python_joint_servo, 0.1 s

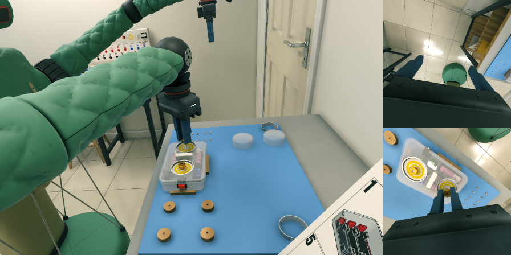R joints 106 48 -95 118 -78 90 -154, 661 -163 86, 0 0 -100, -69 73 0, 16. L joints 127 52 -109 97 113 -98 43, 762 339 258, 0 0 -100, 0 -100 0, 110. Torso joints 451. Base. Camera 738 -693 402, -9 87 -48, 99 4 -11
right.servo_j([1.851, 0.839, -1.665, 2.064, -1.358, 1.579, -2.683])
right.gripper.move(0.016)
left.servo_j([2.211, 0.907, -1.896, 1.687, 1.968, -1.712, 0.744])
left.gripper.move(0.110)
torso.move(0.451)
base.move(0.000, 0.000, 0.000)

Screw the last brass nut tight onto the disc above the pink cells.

right.servo_j([1.848, 0.839, -1.666, 2.064, -1.362, 1.577, -2.684])
right.gripper.move(0.000)
